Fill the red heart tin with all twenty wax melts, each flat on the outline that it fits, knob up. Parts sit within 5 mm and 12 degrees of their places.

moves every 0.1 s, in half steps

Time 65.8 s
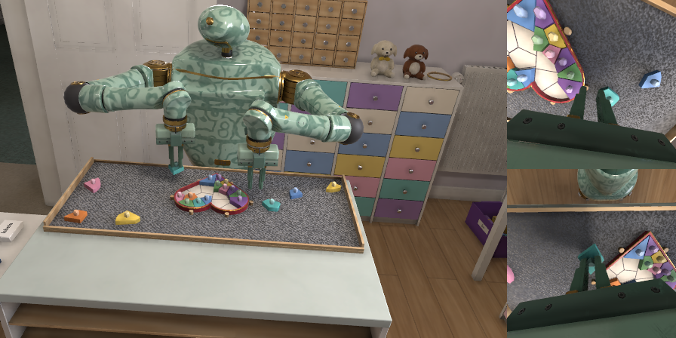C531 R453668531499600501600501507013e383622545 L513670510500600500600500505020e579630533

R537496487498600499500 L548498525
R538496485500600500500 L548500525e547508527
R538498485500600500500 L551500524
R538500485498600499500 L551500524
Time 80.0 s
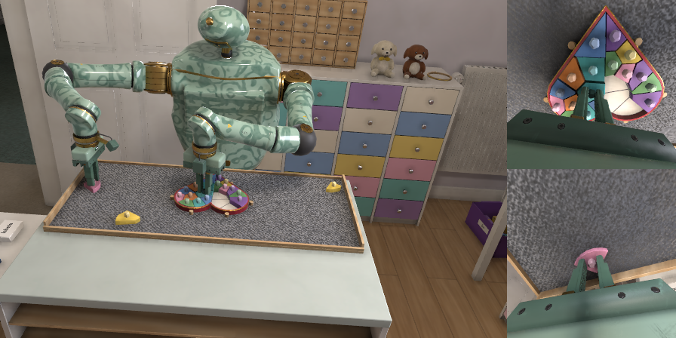C531 R392679519500600500487500401020e355619580 L475678512500600501595501467013e545639527

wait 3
L499498502
hold
hold
L499500502
hold
R499500502500500500489 L499500502500500500510
L502498501500500500507
R500498500
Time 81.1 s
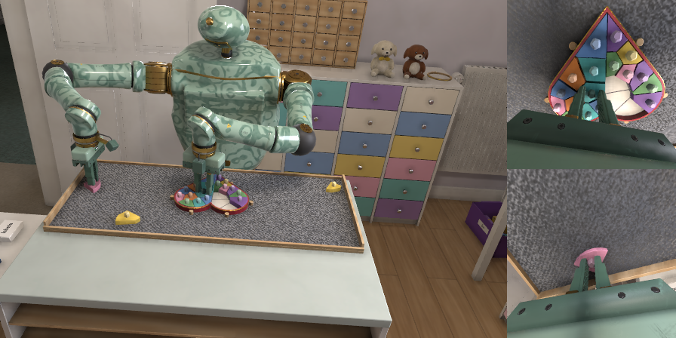C531 R392679520500600500487500401013e355619580 L475678512500600501595501467020e545639527

hold
R500494500 L499496502
R501470503 L499472502
R506446501500502500500 L503452502
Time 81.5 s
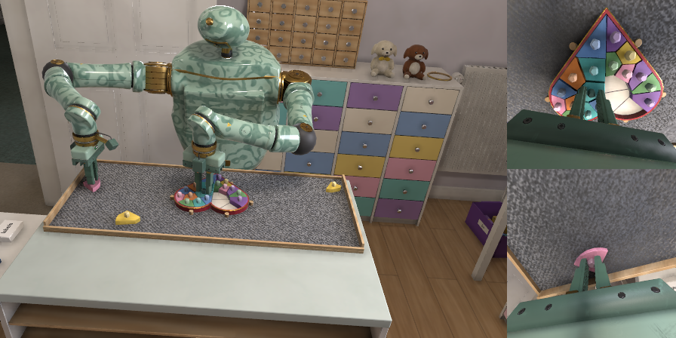C531 R392677519500600500487500401013e355618580 L475676512500600501595501468020e545637527

R527448497500510500500 L526460508
R552464490500522500500 L552482514500498500500
R583480483500538500500 L584494518
R609488479500548500500 L608496525500496500500e604502515
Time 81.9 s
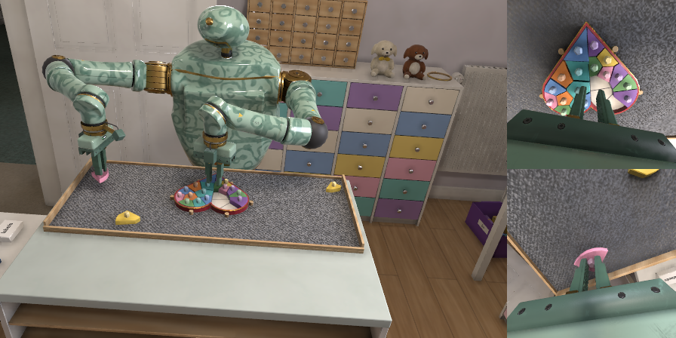C531 R402669517500600500471500404013e359612574 L485671514500600501595501468020e555632527

R620492479500552500500 L619496529e614504526
R620494479498554499500 L621496530501496498500e615502536
R620496479499554497500 L618498531503496499500
R620496479499554497500 L618500531503496499500
